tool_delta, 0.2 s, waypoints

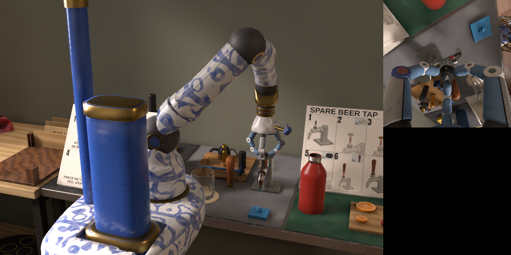R 235 641 1498, 0 100 -1, -97 0 -23, 32, tips 0 -24 133, 21 12 133, -21 12 133. Base. Camera 786, 0 34 94, 100 1 0

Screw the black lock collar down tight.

R501500500499499446497t500503500i497499500m502499500 B500500500
